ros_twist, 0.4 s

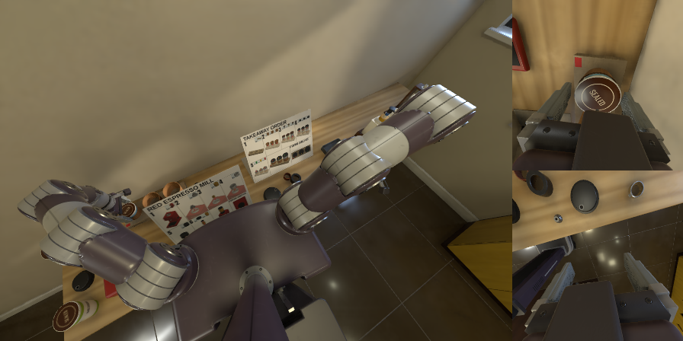R 96 -544 228, 0 0 -100, 0 -100 0, 94. L 445 471 94, 0 0 -100, 100 0 0, 94. Base. Camera 0 -26 932, 42 -18 -89, -40 -91 0

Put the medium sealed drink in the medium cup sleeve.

right_twist: {linear: {x: 0.001, y: 0.000, z: 0.000}, angular: {x: 0.00, y: 0.00, z: 0.00}}
right_gripper: {position: 0.094}
left_twist: {linear: {x: -0.080, y: 0.054, z: 0.120}, angular: {x: 0.00, y: 0.00, z: 0.00}}
left_gripper: {position: 0.094}
cmd_vel: {linear: {x: 0.000, y: 0.000}, angular: {z: 0.000}}
